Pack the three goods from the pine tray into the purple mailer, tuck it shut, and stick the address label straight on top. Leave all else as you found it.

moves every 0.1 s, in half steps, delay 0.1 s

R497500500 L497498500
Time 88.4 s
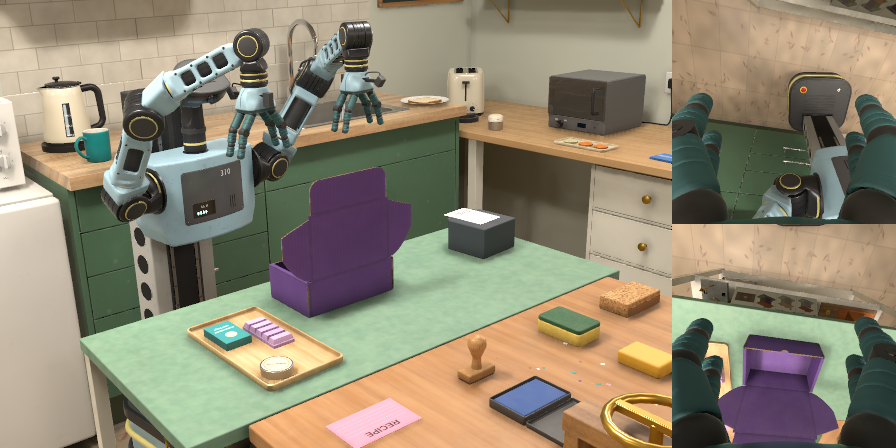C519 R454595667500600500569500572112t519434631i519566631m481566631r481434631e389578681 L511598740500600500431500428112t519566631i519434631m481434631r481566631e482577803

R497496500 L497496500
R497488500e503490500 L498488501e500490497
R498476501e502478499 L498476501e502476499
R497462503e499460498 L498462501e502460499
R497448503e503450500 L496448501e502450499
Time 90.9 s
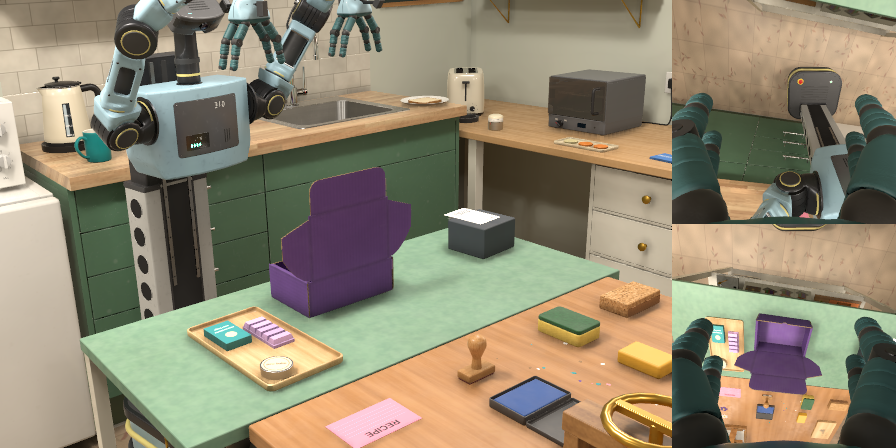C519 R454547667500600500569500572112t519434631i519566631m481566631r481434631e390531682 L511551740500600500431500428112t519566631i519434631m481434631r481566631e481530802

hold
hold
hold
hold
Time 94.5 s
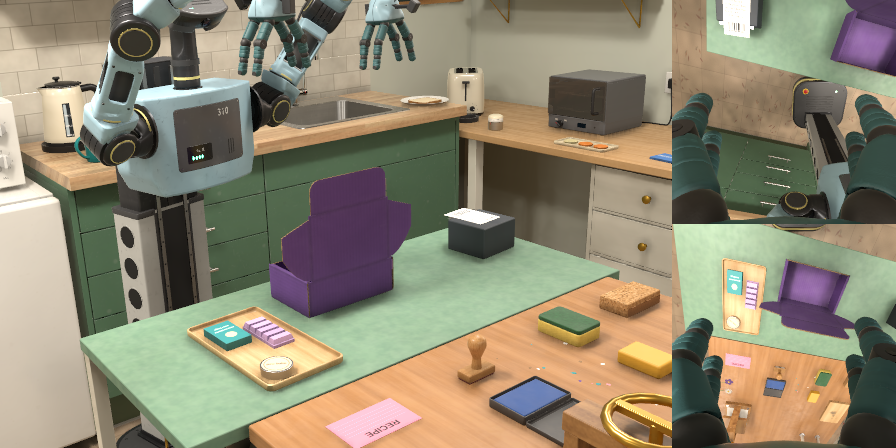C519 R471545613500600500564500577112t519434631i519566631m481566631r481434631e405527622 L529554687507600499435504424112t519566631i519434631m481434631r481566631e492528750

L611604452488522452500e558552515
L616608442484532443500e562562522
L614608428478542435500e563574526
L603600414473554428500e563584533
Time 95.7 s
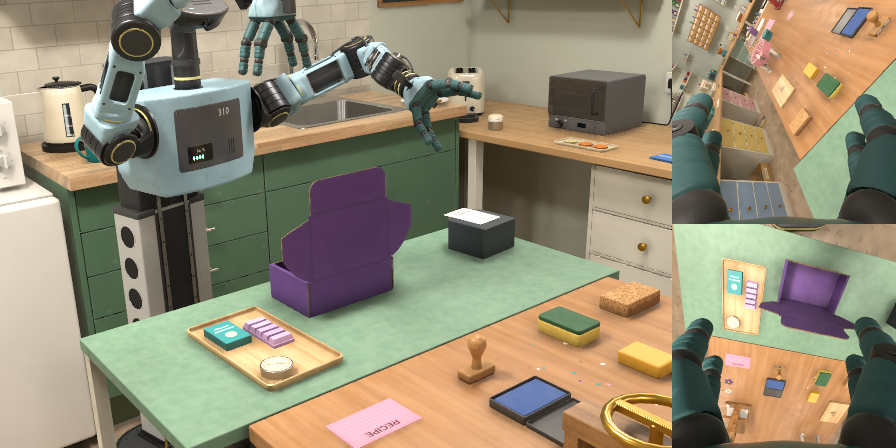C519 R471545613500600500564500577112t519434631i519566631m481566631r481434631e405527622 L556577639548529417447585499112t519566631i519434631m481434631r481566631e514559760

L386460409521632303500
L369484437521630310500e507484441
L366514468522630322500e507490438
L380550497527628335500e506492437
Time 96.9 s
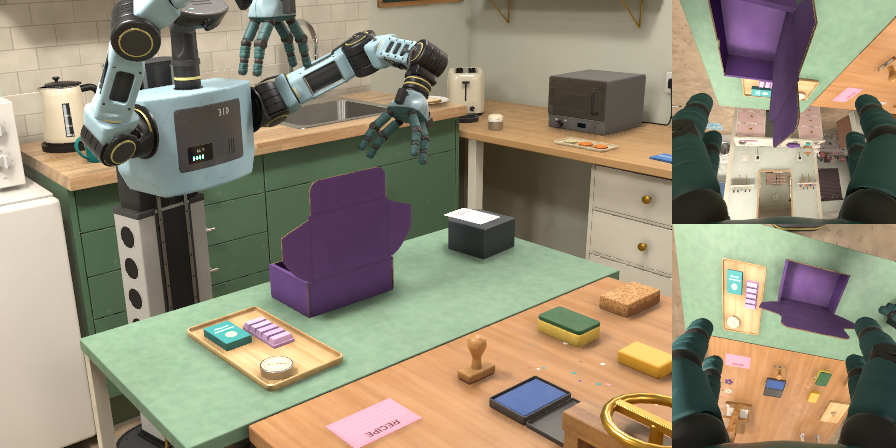C519 R471545613500600500564500577112t519434631i519566631m481566631r481434631e405527622 L528596642463581455575497433112t519566631i519434631m481434631r481566631e515554737

L532520558535532470500e496498471
L522510541526522479500e497498475
L513504525
hold
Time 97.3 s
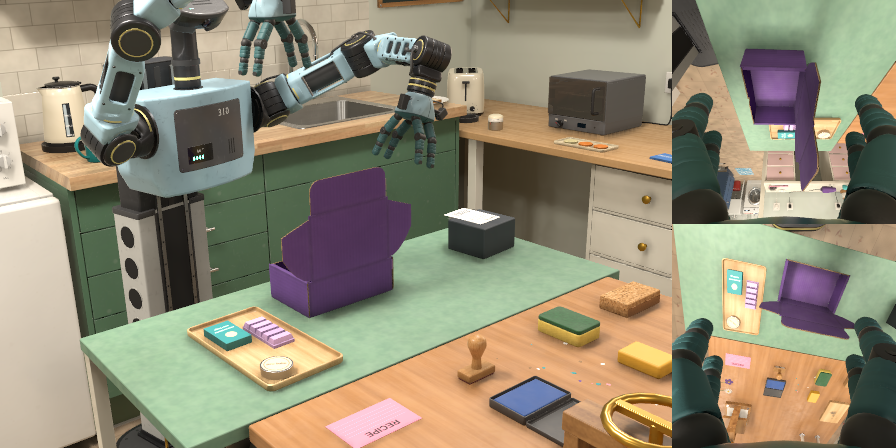C519 R471545613500600500564500577112t519434631i519566631m481566631r481434631e405527622 L533600652471593477561499421112t519566631i519434631m481434631r481566631e515554734

hold
hold
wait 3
L496496501
hold
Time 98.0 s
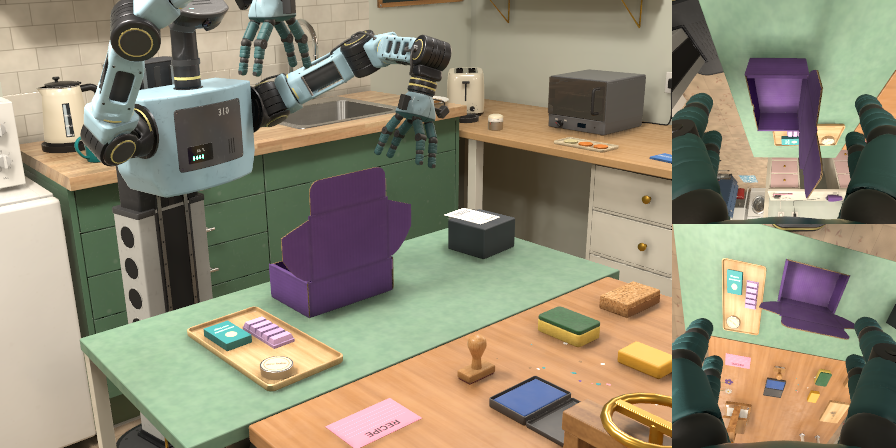C519 R471545613500600500564500577112t519434631i519566631m481566631r481434631e405527622 L534600653473594479560500420112t519566631i519434631m481434631r481566631e515554733

hold
L496498501
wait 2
R486526490500490500500t500505500i500495500m500495500r500505500 L498514480t500493500i500507500m500507500r500493500
R475554479500478500500 L499530457t500488500i500512500m500512500r500488500
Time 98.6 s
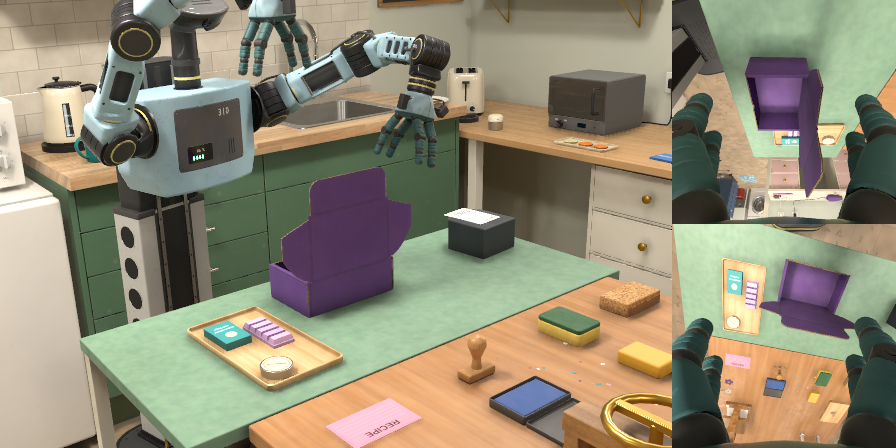C519 R471545613500600500564500577112t519434631i519566631m481566631r481434631e405527622 L533600653473594479560500420112t519566631i519434631m481434631r481566631e514554733

R461586466500466500500t500505500 L500548431t500488500i500512500m500512500r500488500
R454604457502458499500t500504500i500496500m500496500r500504500 L499558417t500489500i500511500m500511500r500489500
R449616453502454499500t500503501i500495501m500495501r500505501 L499556417t500489500i500511500m500511500r500489500
R447620454502452499500t500514502i500478503m500478503r500522503 L499550430t500489500i500511500m500511500r500489500
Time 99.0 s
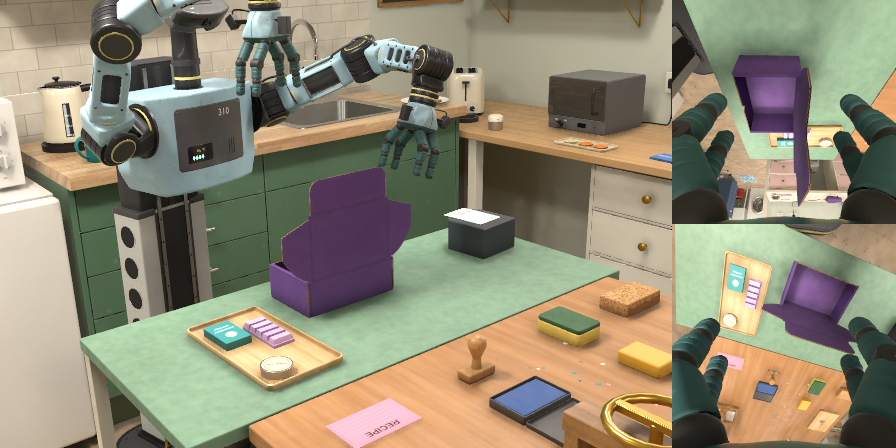C519 R467556609500600500552500585103t519441631i519560631m481560631r481440631e395528614 L534606644472594480560500420089t519552631i519447631m481447631r481553631e514557724

R447622457500450500500t500505501i500493502m500493502r500507502 L499532454499500498500t500489500i500511500m500511500r500489500
R448622458500450500500t500514501i500479501m500479501r500521501 L498518477t500489500i500511500m500511500r500489500
R453622458500450500500t500493498i500509497m500509497r500491497 Lt500496500i500510500m500510500r500490500
R456622455501450502500t500492498i500511497m500511497r500489497e456566438 Lt500495500i500504500m500504500r500496500
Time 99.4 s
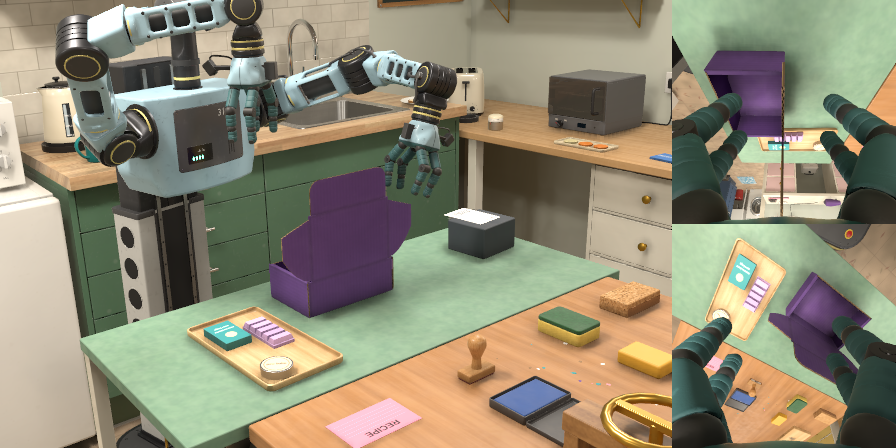C519 R459575601501600500528500596079t519451633i519546634m481546634r481454634e383534603 L534612635472594480560501420063t519538631i519460631m481460631r481540631e513561714

R460624455501450502500 Li500504500m500504500r500496500
R466626453501450502500 Lt500492498i500510498m500510498r500490498
R472628454500452500500 L498498501t500499500i500503500m500503500r500497500
R475628454500452500500e479576456 Lt500501500
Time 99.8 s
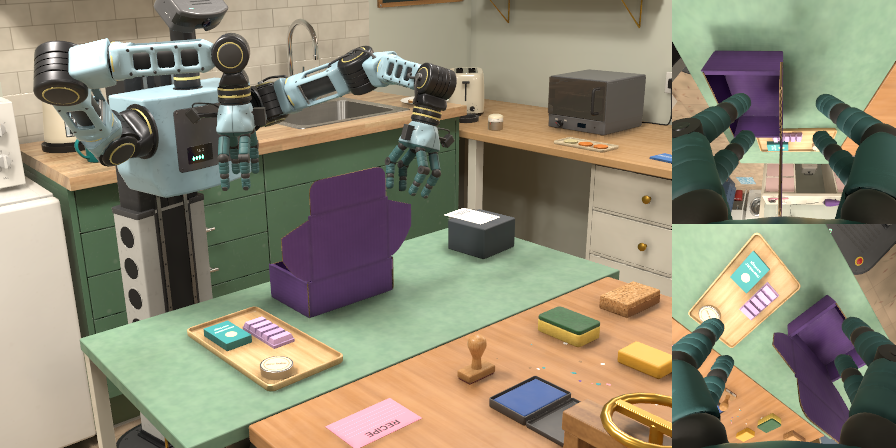C519 R453595593500600500501500600097t519443631i519556631m481556631r481444631e376545593 L534613635473594480560500420049t519532631i519467631m481467631r481533631e513562714

R477628455499452498500
R477628455499450498500 Li500498500m500498500
R479628454499450498500e489572471 Lr500501500
R479628454500452500500e491572474
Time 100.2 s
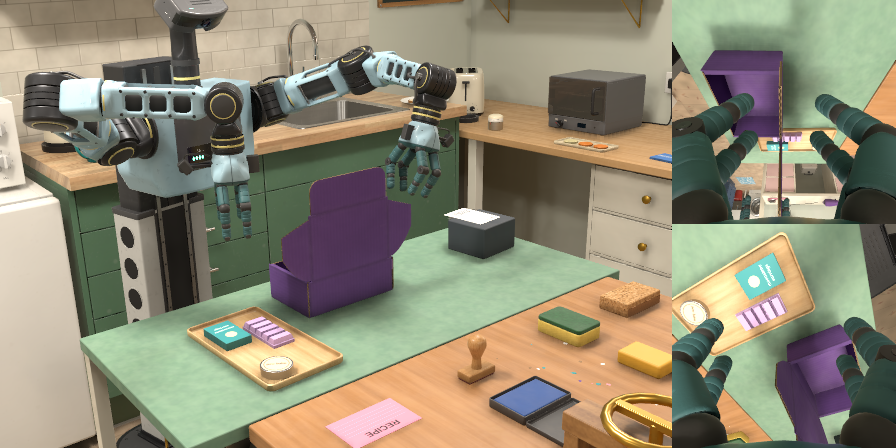C519 R450615586500600501474499597098t519443631i519557631m481557631r481443631e373556587 L534612635473594479560500420049t519533631i519468631m481468631r481532631e513561714

R479628454500452500500
R479624456497454500500e494566482
R481610460499458498500
R484590467499466498500
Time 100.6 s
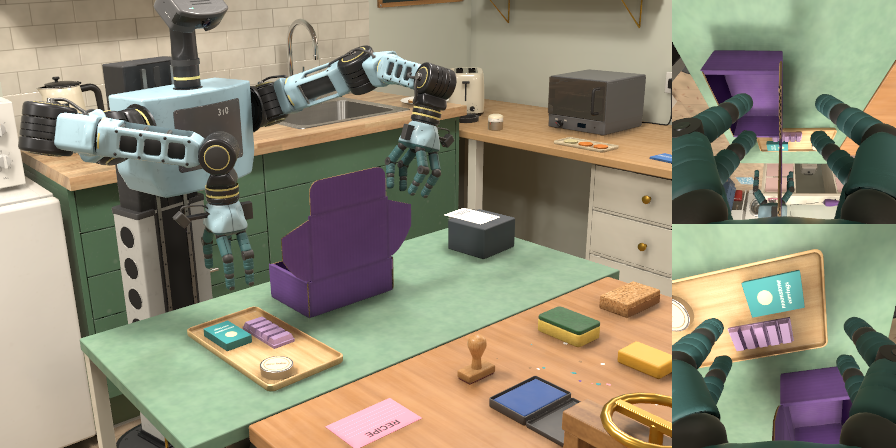C519 R446636578500600501449499586098t519443631i519557631m481557631r481443631e371567583 L534612635473594479560500420050t519533631i519467631m481467631r481533631e513561714

R489558478499478498500
hold
hold
hold
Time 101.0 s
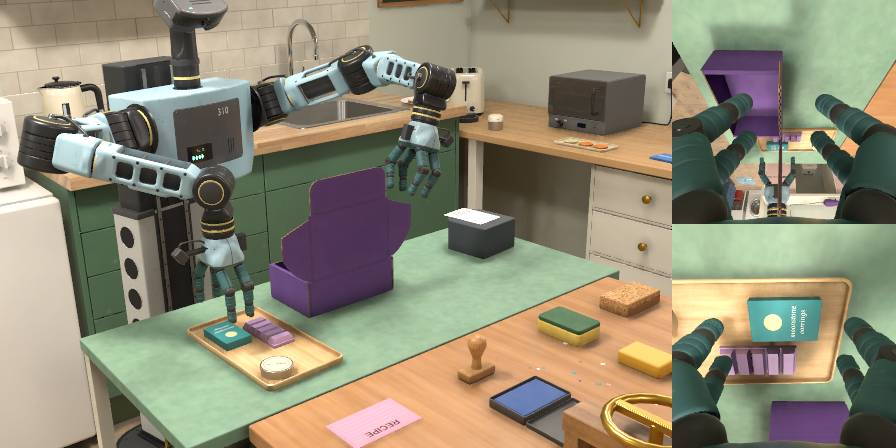C519 R444647574500600501437499577098t519443631i519557631m481557631r481443631e371572582 L534612635473594480560500420050t519533631i519467631m481467631r481533631e513561714

R500500503
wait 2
R500498503 L500500503
R498496504 L501500504
hold
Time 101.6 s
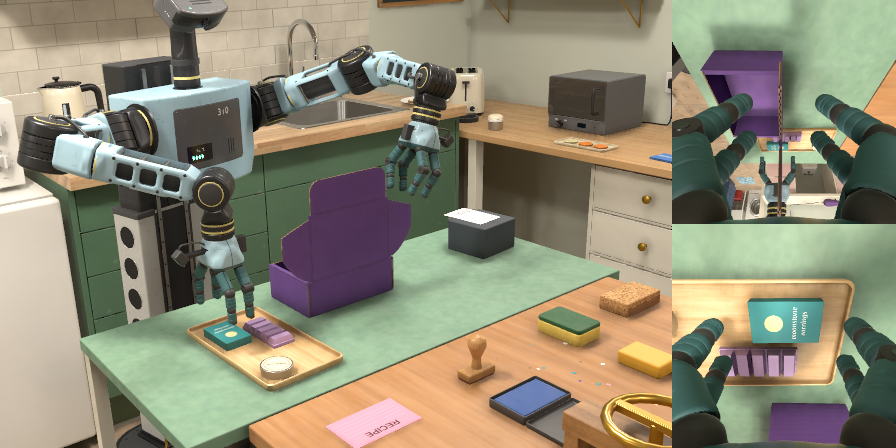C519 R444648574500600501437500577098t519443631i519557631m481557631r481443631e371572582 L534612635473594480560500420050t519533631i519467631m481467631r481533631e513561714

hold
R500498503
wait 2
R501524504t500503501i500496501m500496501r500504501
R500548507t500507501i500490502m500490502r500510502
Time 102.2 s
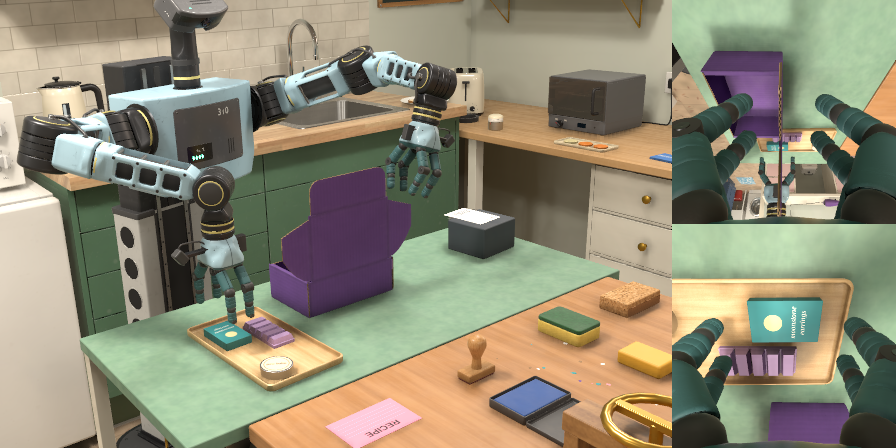C519 R444648574500600501437500577098t519443631i519557631m481557631r481443631e371572582 L534612635473594480560500420050t519533631i519467631m481467631r481533631e513561714

R500566507t500502501i500496501m500496501r500504501
R500568507t500505501i500491501m500491501r500509501
R499560506t500497499i500505499m500505499r500495499
R498548504
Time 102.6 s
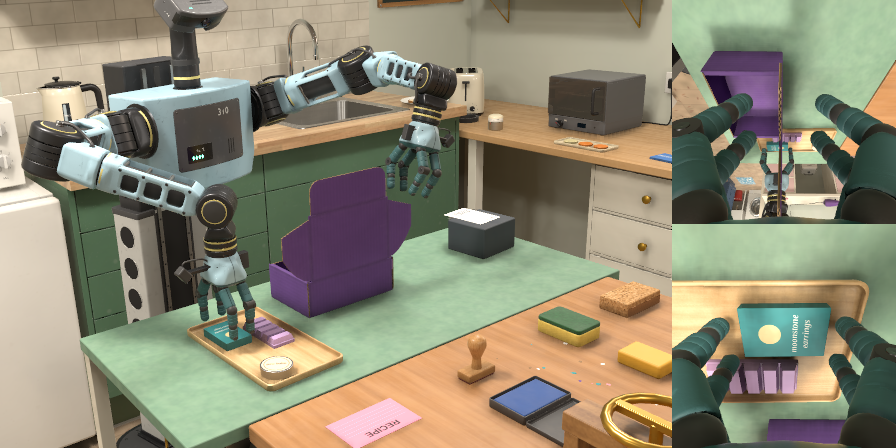C519 R445657574500600501437499577085t519448632i519549633m481549633r481451633e373575582 L534612635473594480560500420050t519533631i519467631m481467631r481533631e513561714

R498530501
R498514501i500503499m500503499r500497499
hold
hold
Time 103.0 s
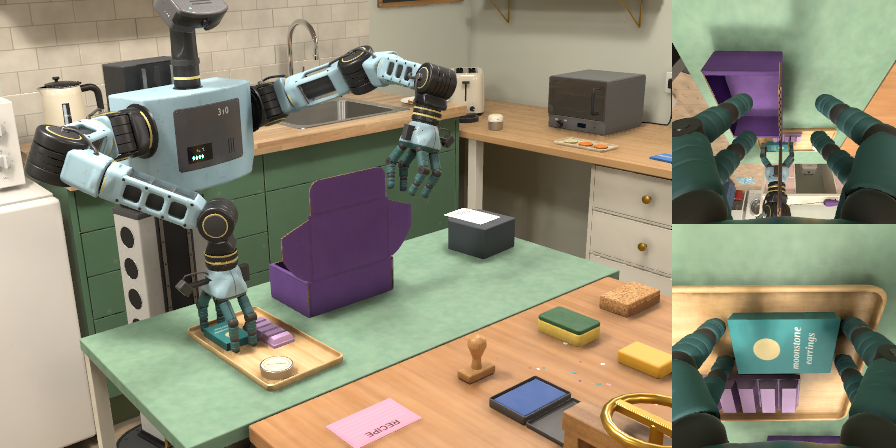C519 R445663574500600501437500577095t519444631i519555631m481555631r481445631e374577581 L534612635473594480560500420050t519533631i519467631m481467631r481533631e513561714

hold
Rt500505500i500495500m500495500r500505500
hold
Rt500505500i500495500m500495500
Rt500505500i500495500m500495500r500505500
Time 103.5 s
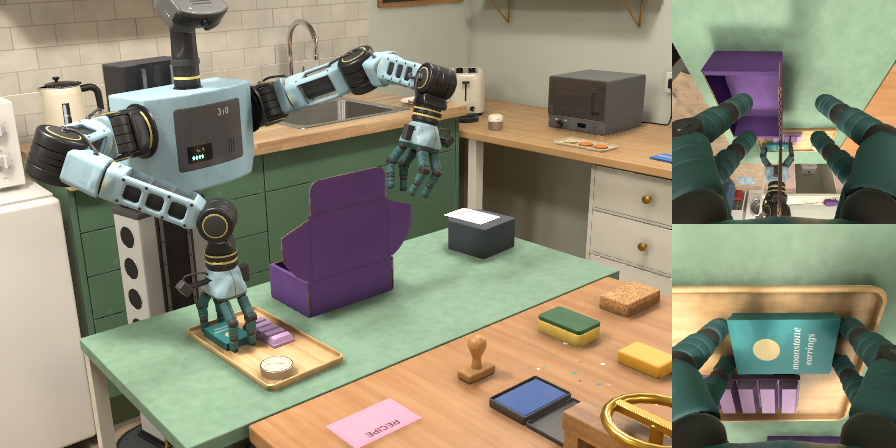C519 R445663574500600501437500577087t519449631i519552631m481552631r481448631e374577581 L534612635473594480560500420050t519533631i519467631m481467631r481533631e513561714

Rt500505500i500495500m500495500r500505500
Rt500501500i500495500m500495500r500505500
Rt500502500r500503500
Rt500507501i500489501m500490501r500510501
Rt500512500i500483500m500483500r500517500
Rt500513500i500482500m500482500r500519500
R500480503
R501450504i500482500m500482500
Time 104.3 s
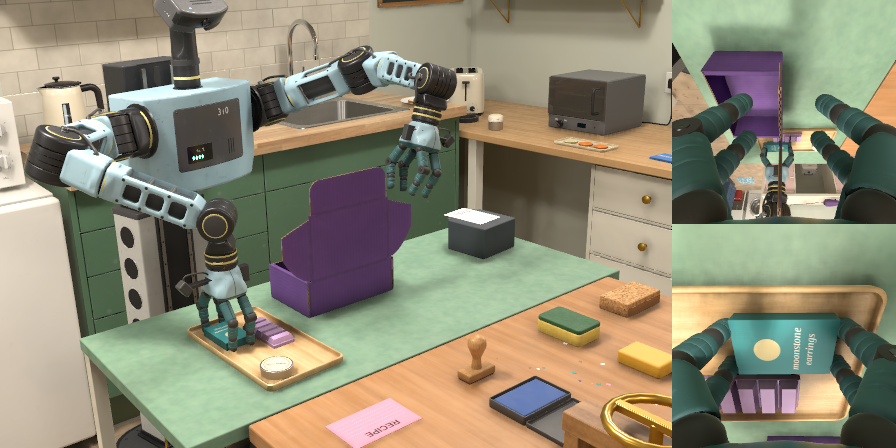C519 R445663574500600501437500577079t519453631i519548631m481548631r481453631e374577581 L534612635473594480560500420050t519533631i519467631m481467631r481533631e513561714

R505424514498506501500
R511418529498518501500
R519428548498530501500
R525446563500540500500
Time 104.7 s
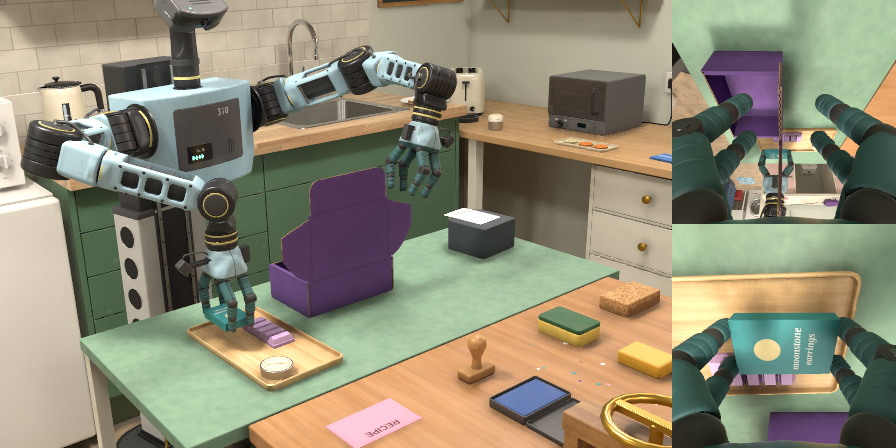C519 R446652577500600500440500580079t519453631i519548631m481548631r481453631e372575582 L534612635473594480560500420050t519533631i519467631m481467631r481533631e513561714

R531462574500546500500
R531470578500550500500
R533472580500550500500
R534472582500550500500
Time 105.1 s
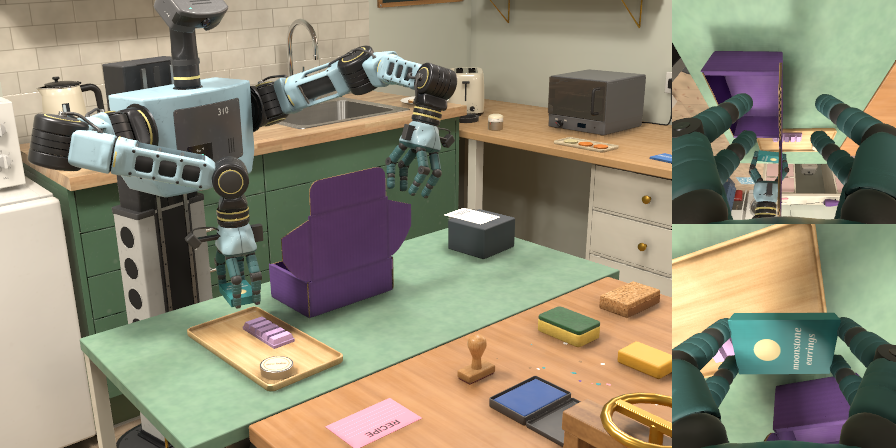C519 R450646588500600499462501593079t519453631i519548631m481548631r481453631e376571582 L534613635473594480560500420050t519533631i519467631m481467631r481533631e513561714

R535474580502550499500
R536476578502550499500
R539480575502550499500e558476512
R544482572501550502500
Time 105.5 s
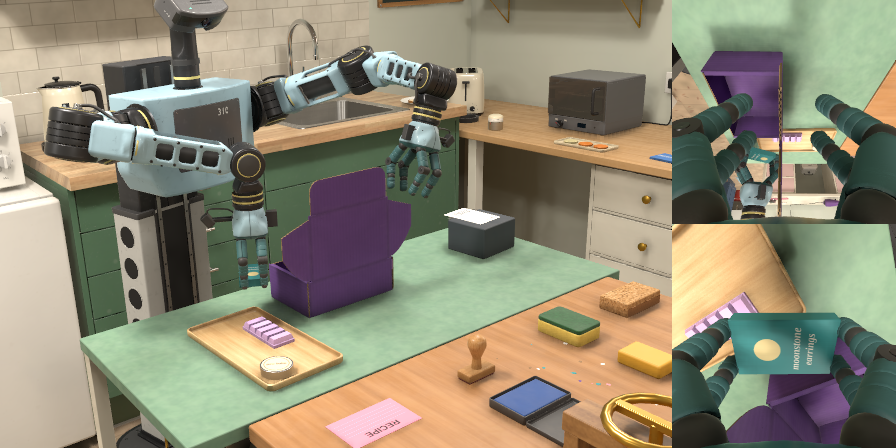C519 R456642600500600499489501599079t519453631i519548631m481548631r481453631e383568583 L534612635473594480560500420050t519533631i519467631m481467631r481533631e513561714

R551486567501552502500
R557490562500552500500
R562494559500550500500
R567498553500550497500
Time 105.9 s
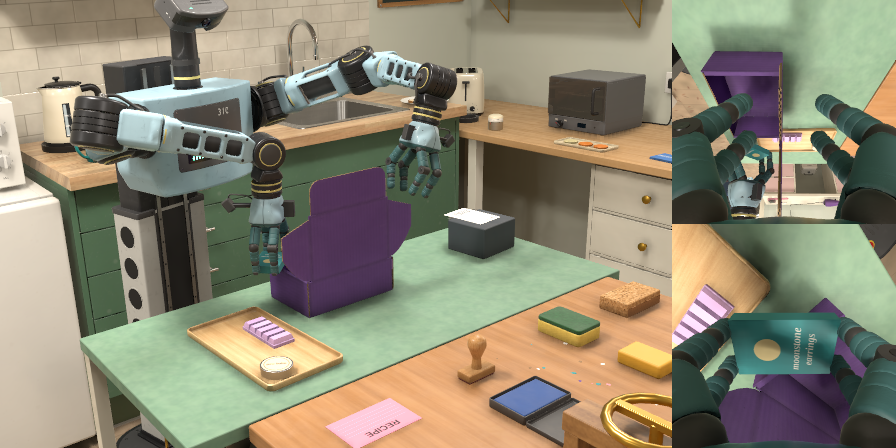C519 R465640610499600500517501599079t519453631i519548631m481548631r481453631e393565586 L534612635473594480560500420050t519533631i519467631m481467631r481533631e513561714

R572500549500550497500
R574502548500550497500
R575504547500550500500
R575504547499550498500
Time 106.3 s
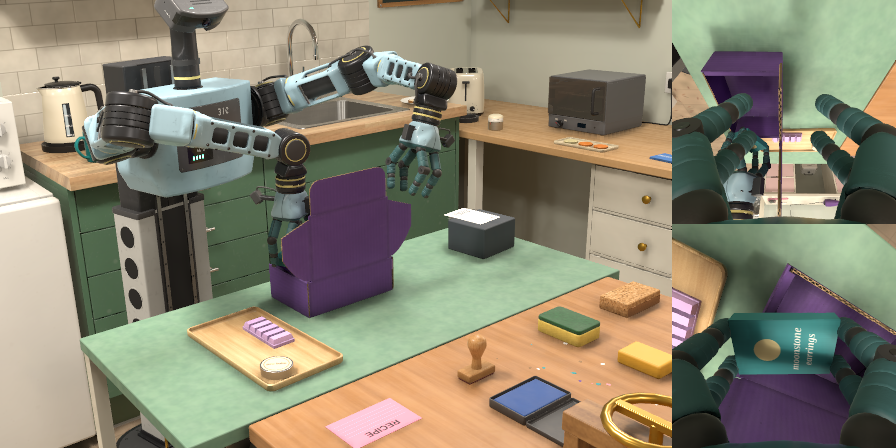C519 R476640618499600500543500590079t519453631i519548631m481548631r481453631e406564590 L534612635473594480560500420050t519533631i519467631m481467631r481533631e513561714

R575504547499550498500
R575504547499550498500
R574504545500550497500
R573504544500548497500
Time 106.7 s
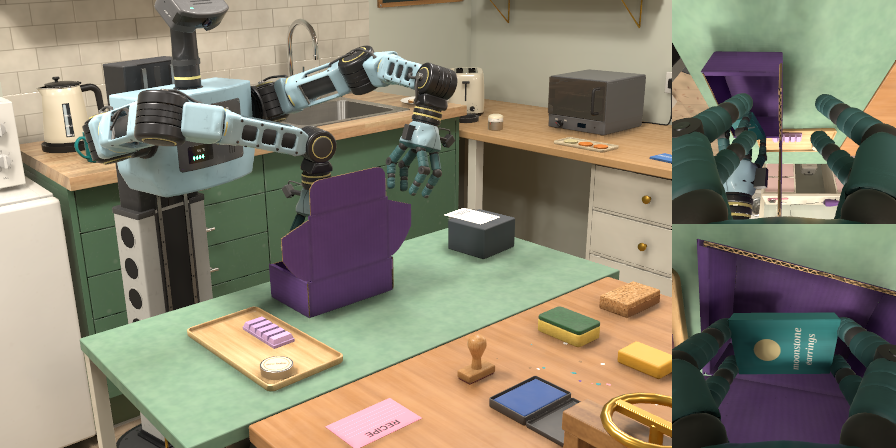C519 R488641625499600500566501575079t519453631i519548631m481548631r481453631e418565598 L534613635473594479560500420050t519533631i519467631m481467631r481533631e513561714

R559502534500540497500
R536500523
hold
hold
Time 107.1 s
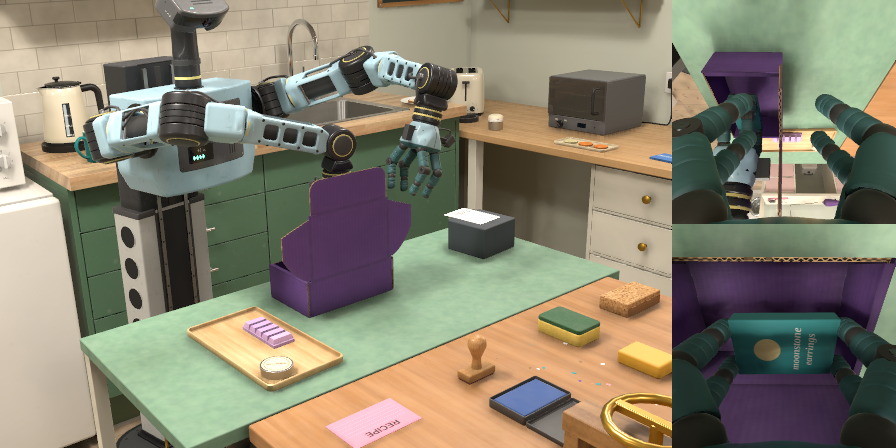C519 R497642631499600500580501560079t519453631i519548631m481548631r481453631e427567605 L535613635473594479560500420050t519533631i519467631m481467631r481533631e513561714

hold
R497500500499500498500
hold
hold
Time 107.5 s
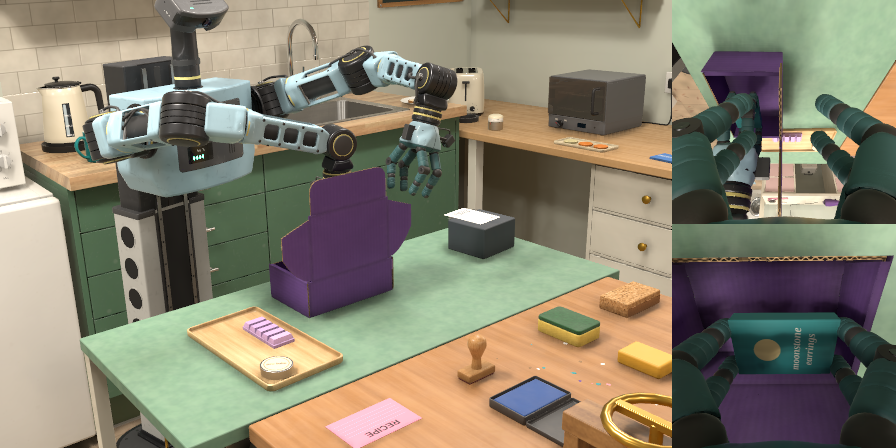C519 R498642631500600500580500560079t519453631i519548631m481548631r481453631e427568605 L534612635473594479560500420050t519533631i519467631m481467631r481533631e513561714

R497524500
R497552500
R497578500
R497588500
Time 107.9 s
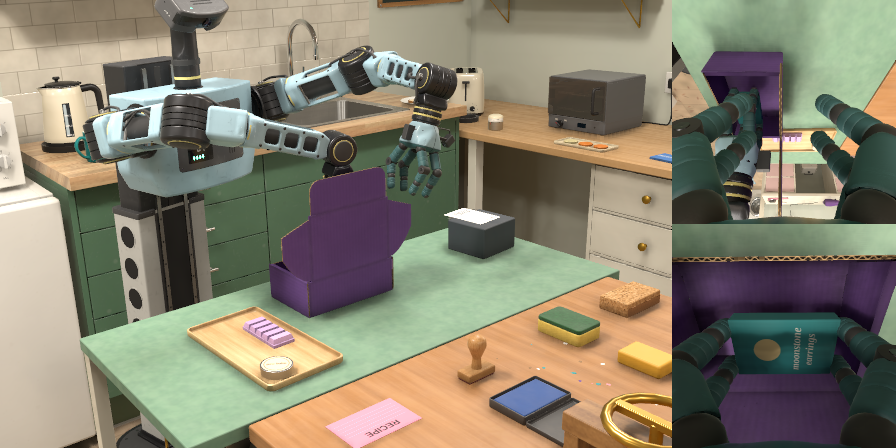C519 R498646631500600500580500560079t519453631i519548631m481548631r481453631e428569606 L534612635473594479560500420050t519533631i519467631m481467631r481533631e513561714

R497580500
R498566501
R498550501 L497498502
R498536501
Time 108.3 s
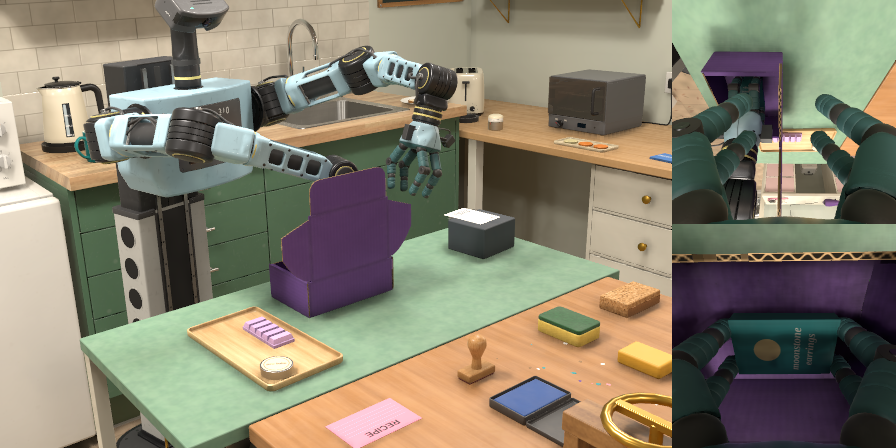C519 R498659630500600500580500560079t519453631i519548631m481548631r481453631e430575606 L534613635473594479560500420050t519533631i519467631m481467631r481533631e513561714

R496522501
R497510500
hold
hold
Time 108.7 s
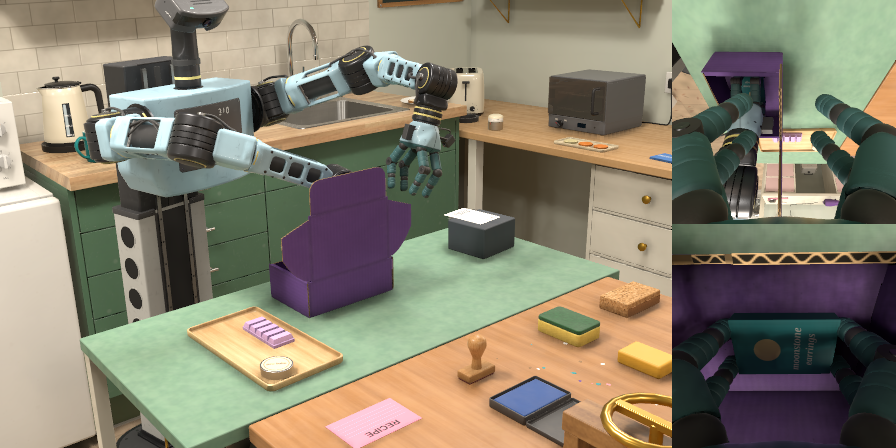C519 R498662631500600500580500560079t519453631i519548631m481548631r481453631e431578607 L534612635473594479560500420050t519533631i519467631m481467631r481533631e513561714

hold
hold
hold
R496498498
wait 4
Rt500506500i500491500m500491500r500508500
R497496502t500499500i500499500m500499500r500499500
Rt500498500i500502500m500502500r500498500
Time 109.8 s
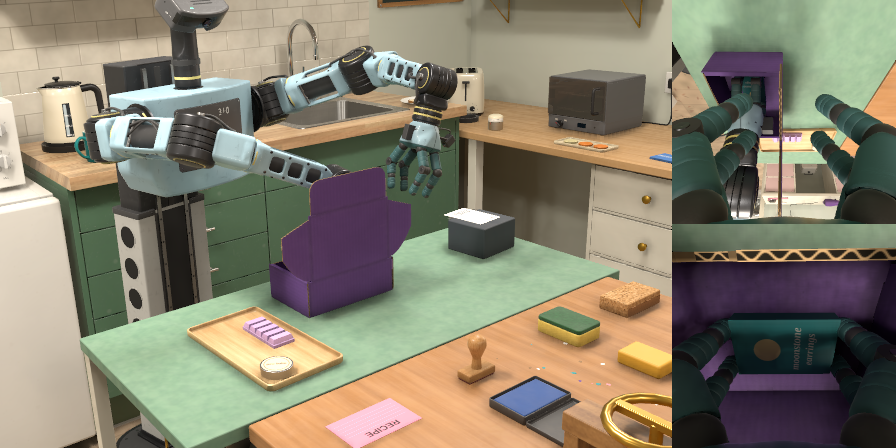C519 R498662630500600500580500560079t519453631i519548631m481548631r481452631e430578606 L534612635473594479560500420050t519533631i519467631m481467631r481533631e513561714

R497490500t500496500i500504500m500504500r500496500
R497464500t500492500i500508500m500508500r500493500
R496432498i500508500m500508500r500493500
R489400495t500496500i500504500m500504500r500496500
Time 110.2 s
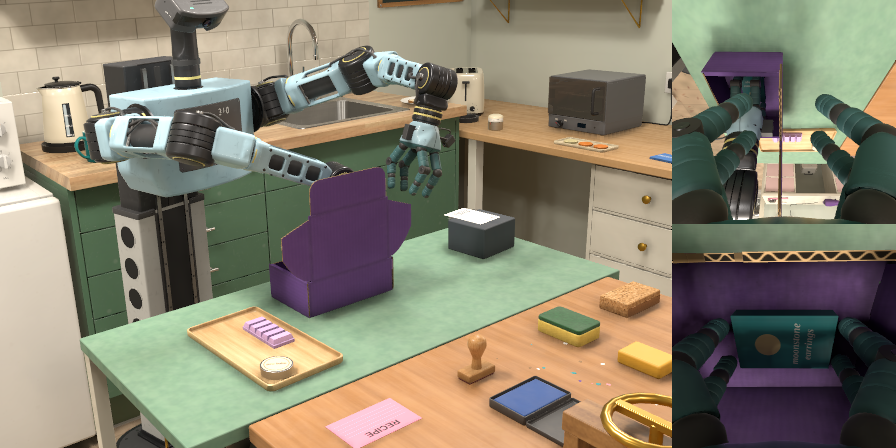C519 R498660630500600500580500560092t519446631i519554631m481554631r481447631e430577606 L534613635472594479560500420050t519533631i519467631m481467631r481533631e513561714

R475384489e467434482
R445400471
R413428451
R392460435500500500500
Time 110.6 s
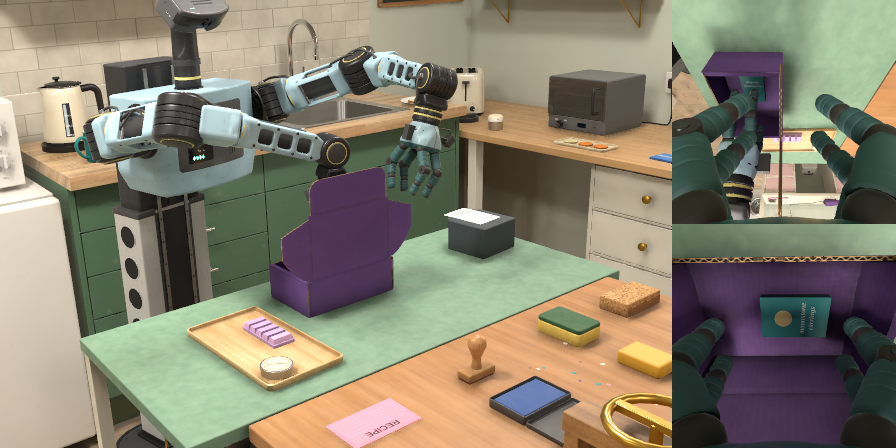C519 R493644628501600500580500560097t519444631i519557631m481556631r481444631e425568603 L535613635472594479560500420050t519533631i519467631m481467631r481533631e513562714

R379482427
R375494425498500501500
R372498424498500501500
R370498426
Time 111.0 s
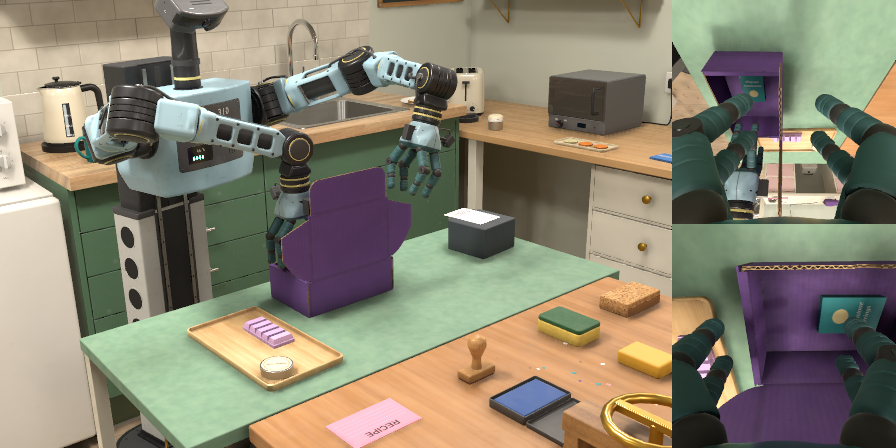C519 R475640616502600499580499560097t519444631i519557631m481556631r481444631e408562592 L534612635472594479560500420050t519533631i519467631m481467631r481533631e513562714

R372500424498500501500
R375500422e366510471
R387500414498500501500e370520480
R415500398e393524488
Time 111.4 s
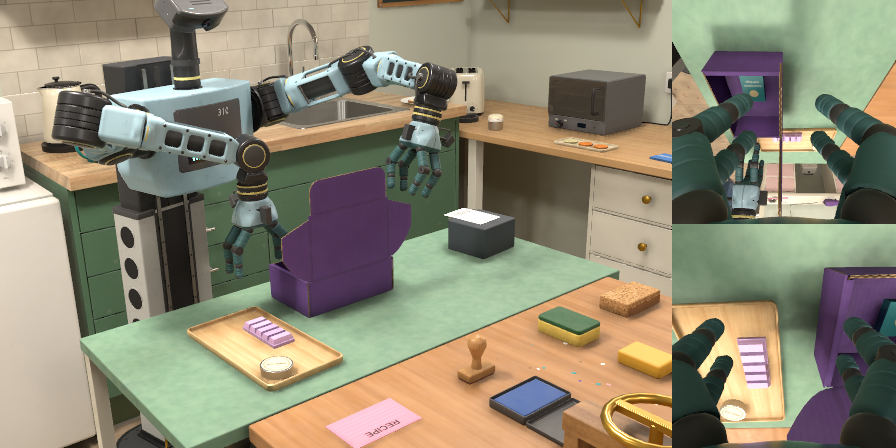C519 R456640604503600498580499560097t519444631i519557631m481556631r481444631e386562585 L534612635472594479560500420050t519533631i519467631m481467631r481533631e513562714

R445502382498500501500e424540490
R483502370
R513504363
R535506364
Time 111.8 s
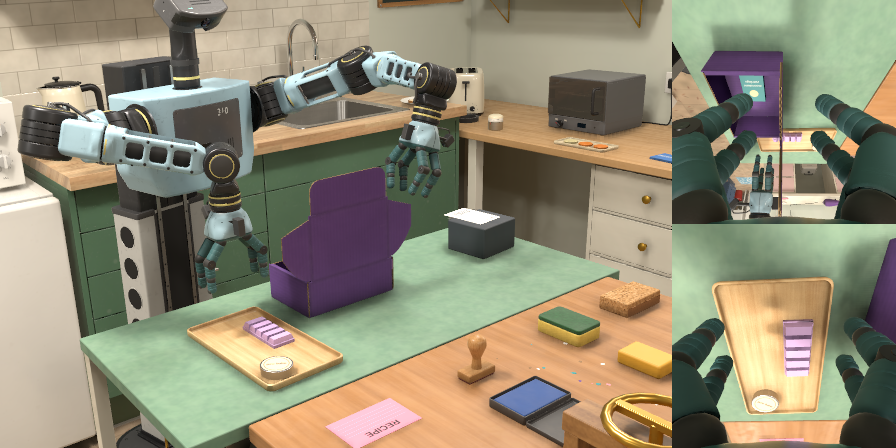C519 R448640586503600498580499560097t519444631i519557631m481556631r481444631e371567583 L534612635473594479560500420050t519533631i519467631m481467631r481533631e513562714

R552508367497502500500
R563514371
R572520377496500498500
R577524381
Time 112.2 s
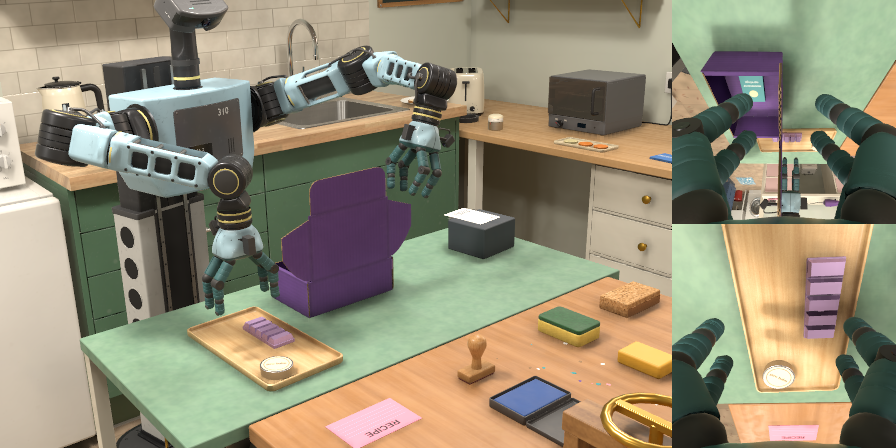C519 R455642565502600499580499560097t519444631i519557631m481556631r481444631e379570583 L534612635473594479560500420050t519533631i519467631m481467631r481533631e513561714

R579526387493500497500
R573524399
R561520417
R540514446
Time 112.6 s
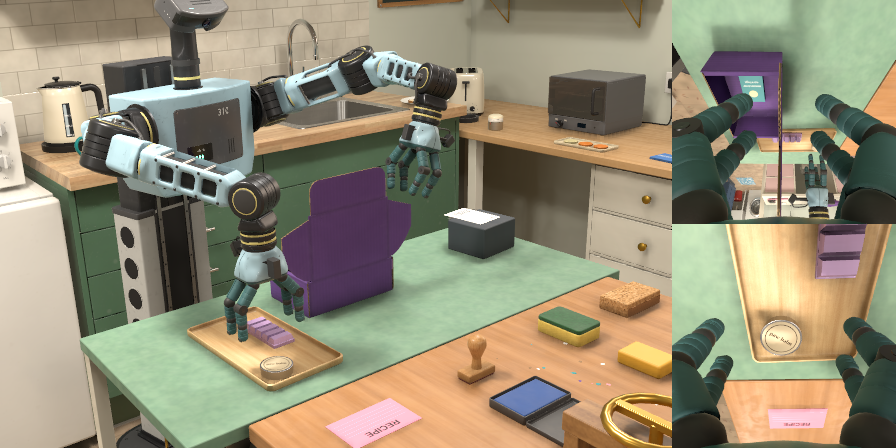C519 R467645547502600498580499560097t519444631i519557631m481556631r481444631e397575585 L534613635473594480560500420050t519533631i519467631m481467631r481533631e513561714

hold
hold
hold
hold
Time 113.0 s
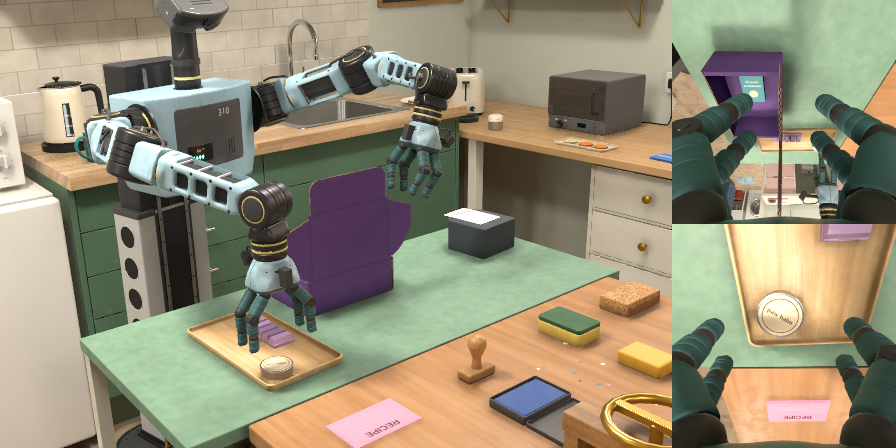C519 R471647542503600496580500560097t519444631i519557631m481556631r481444631e407580588 L534612635473594480560500420050t519533631i519467631m481467631r481533631e513561714

hold
R500504503t500512500i500488500m500488500r500512500
R498512504
R498520504t500512500i500488500m500489500r500511500
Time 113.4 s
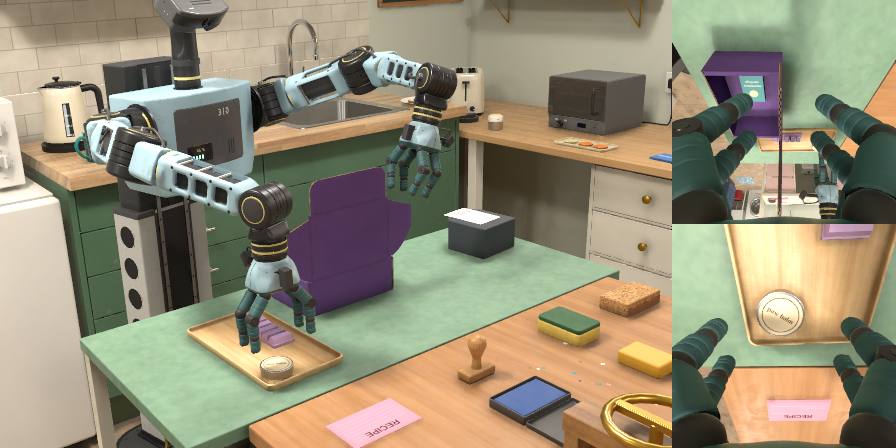C519 R471647541503600496580500560085t519450631i519551631m481551631r481449631e408580588 L534612635473594479560500420050t519533631i519467631m481467631r481533631e513561714

R496524505t500505500i500489500m500489500r500510500
R496528505t500505500i500495500m500496500r500505500
R497528507t500505500i500495500m500496500r500504500
R497528507t500503500m500497500r500503500
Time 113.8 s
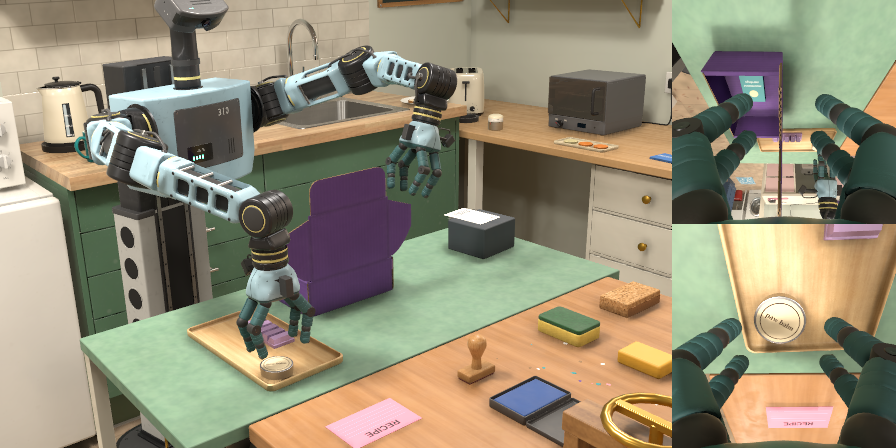C519 R471651542503600496580500560065t519459631i519541631m481541631r481459631e408582588 L534612635473594480560500420050t519533631i519467631m481467631r481533631e513561714

R499528506t500506499i500491499m500490499r500509499
R498526504t500502500i500497500m500497500r500503500
R498524504t500500501i500501500m500501500r500499500
R498520504t500498500i500503500m500503500r500497500
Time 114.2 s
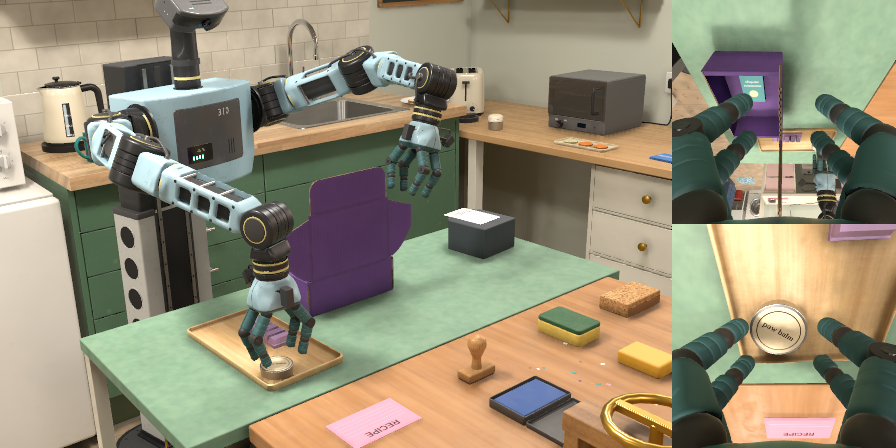C519 R471656542503600496580500560055t519464631i519535631m481535631r481465631e408584588 L534612635473594480560500420050t519533631i519467631m481467631r481533631e513561714

R497516502t500499500r500498500
R497514502
R497512502
R498512504
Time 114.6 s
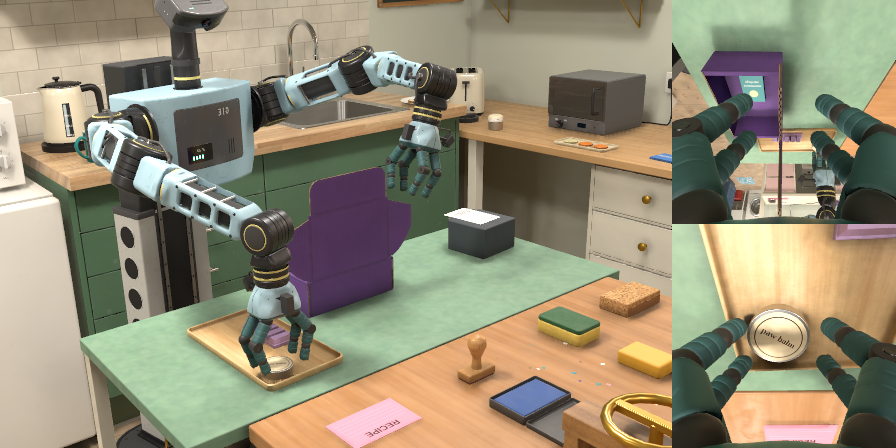C519 R471659542503600496580500560060t519462631i519538631m481538631r481462631e409586589 L534612635473594480560500420050t519533631i519467631m481467631r481533631e513561714

R498512504
R498510504
R497510502
R497506502
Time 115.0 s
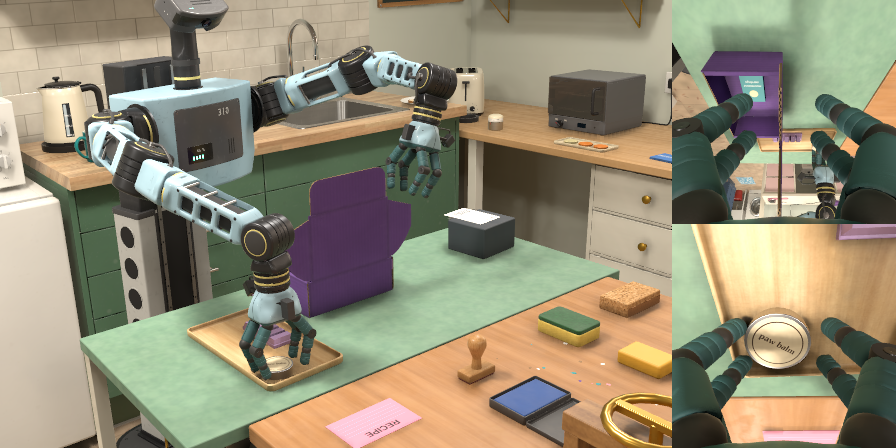C519 R471661542503600496580500560060t519462631i519538631m481538631r481462631e409587589 L534612635473594480560500420050t519533631i519467631m481467631r481533631e513561714

hold
R498500504
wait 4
R496496505
R497496507
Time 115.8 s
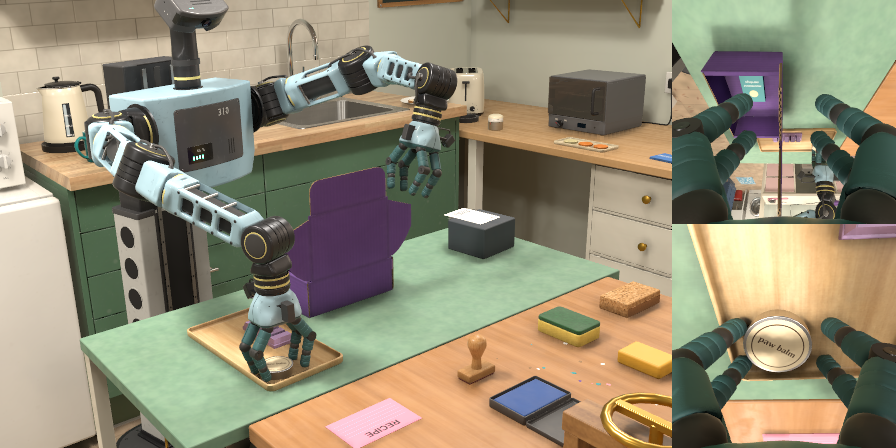C519 R471662542503600496580500560060t519462631i519538631m481538631r481462631e410588589 L534612635473594480560500420050t519533631i519467631m481467631r481533631e513561714

hold
hold
hold
Rt500505500i500495500m500495500r500505500
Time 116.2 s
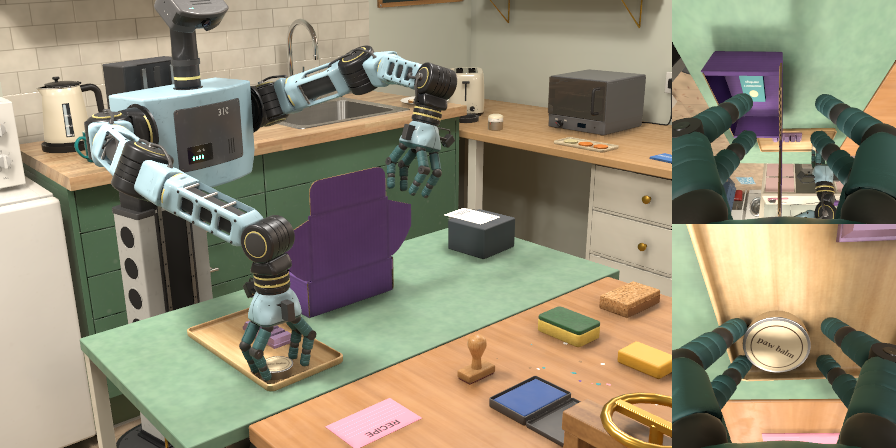C519 R471662542503600496580500560060t519462631i519538631m481538631r481462631e409587589 L534612635473594480560500420050t519533631i519467631m481467631r481533631e513561714

hold
Rt500505500i500495500m500495500r500505500
Rt500505500i500495500m500495500r500505500
Rt500505500i500495500m500495500r500505500
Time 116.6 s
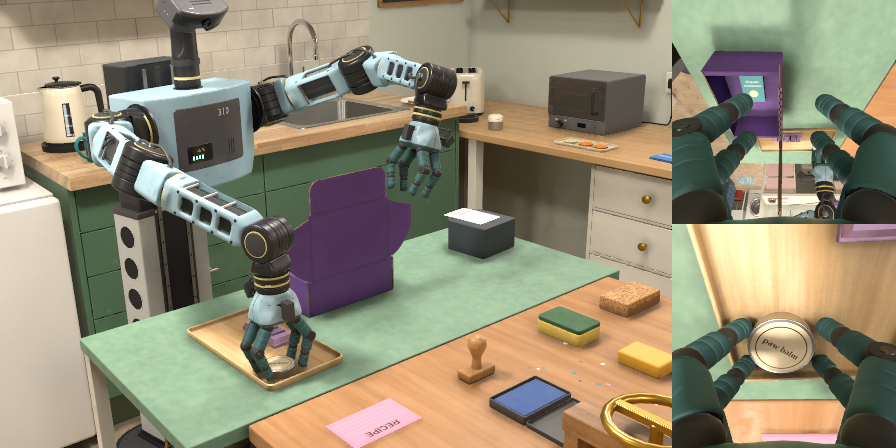C519 R471662542503600496580500560050t519467631i519533631m481533631r481467631e409587589 L534612635473594480560500420050t519533631i519467631m481467631r481533631e513561714

Rt500505500i500495500m500495500r500505500
Rt500505500i500495500m500495500r500505500
Rt500502500i500497500m500497500r500503500
Rt500506499i500491498m500490498r500509498
Rt500510497i500484496m500484496r500516496
R497494502t500511497i500482495m500482495r500517495
R498466504i500483496
